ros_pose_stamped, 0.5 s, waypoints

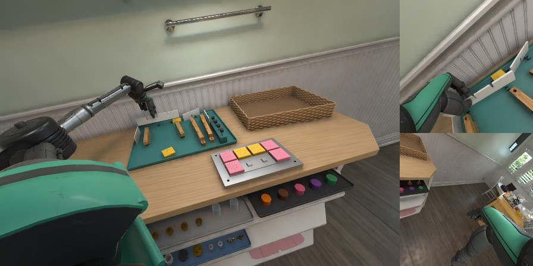R 444 -358 293, 0 0 -100, 100 0 0, 96, tips 15 -12 123, 21 106 124, 4 106 125, -13 107 122, -28 104 102. L 400 776 98, 4 6 -100, -51 -86 -7, 0, tips 15 -40 124, 23 -54 125, 7 -54 125, -10 -40 60, -21 -39 54. Base. Head 48 25. Camera 148 69 397, 51 68 -54, 73 -66 -14
right_pose: {position: {x: 0.4440, y: -0.3584, z: 0.2929}, orientation: {x: -0.707, y: -0.707, z: -0.001, w: 0.001}}
right_gripper: {position: 0.0960}
right_thumb: {thumb_x: 0.0150, thumb_y: -0.0120, thumb_z: 0.1231}
right_index: {index_x: 0.0211, index_y: 0.1057, index_z: 0.1242}
right_middle: {middle_x: 0.0040, middle_y: 0.1063, middle_z: 0.1253}
right_ring: {ring_x: -0.0125, ring_y: 0.1067, ring_z: 0.1216}
right_little: {little_x: -0.0281, little_y: 0.1044, little_z: 0.1022}
left_pose: {position: {x: 0.4001, y: 0.7760, z: 0.0976}, orientation: {x: -0.964, y: 0.264, z: -0.009, w: 0.036}}
left_gripper: {position: 0.0000}
left_thumb: {thumb_x: 0.0147, thumb_y: -0.0399, thumb_z: 0.1238}
left_index: {index_x: 0.0233, index_y: -0.0536, index_z: 0.1254}
left_middle: {middle_x: 0.0068, middle_y: -0.0542, middle_z: 0.1249}
left_ring: {ring_x: -0.0099, ring_y: -0.0401, ring_z: 0.0596}
left_little: {little_x: -0.0212, little_y: -0.0394, little_z: 0.0541}
base: {forward: 0.0000, left: 0.0000, turn_left: 0.000}
head: {pan: 0.845, tilt: 0.444}

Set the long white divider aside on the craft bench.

right_pose: {position: {x: 0.4437, y: -0.3581, z: 0.2931}, orientation: {x: -0.707, y: -0.707, z: -0.002, w: 0.001}}
left_pose: {position: {x: 0.2892, y: 0.7553, z: 0.1088}, orientation: {x: -0.894, y: 0.446, z: -0.018, w: 0.034}}
left_thumb: {thumb_x: 0.0167, thumb_y: -0.0557, thumb_z: 0.1174}
left_index: {index_x: 0.0212, index_y: -0.0440, index_z: 0.1216}
left_middle: {middle_x: 0.0054, middle_y: -0.0475, middle_z: 0.1212}
left_ring: {ring_x: -0.0099, ring_y: -0.0419, ring_z: 0.0561}
left_little: {little_x: -0.0215, little_y: -0.0413, little_z: 0.0509}
base: {forward: 0.0001, left: 0.0000, turn_left: 0.000}
head: {pan: 0.844, tilt: 0.445}
